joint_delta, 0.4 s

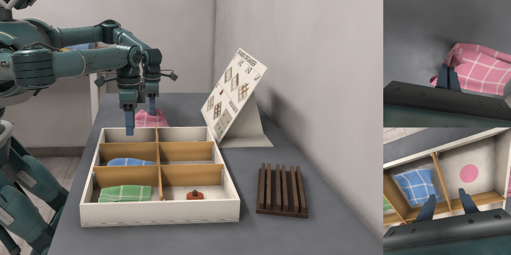R joints 105 59 -102 114 -83 87 -124, 417 -255 911, 1 0 -100, 3 100 0, 52. L joints 96 34 -105 94 -86 78 -120, 484 141 839, 0 0 -100, 1 -100 0, 3. Torso joints 312. Base. Camera 467 -1467 1321, 10 94 -32, 100 -10 2

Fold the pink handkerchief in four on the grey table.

R500499496500499496500500 L526440524476524546533497 T502 B500500500
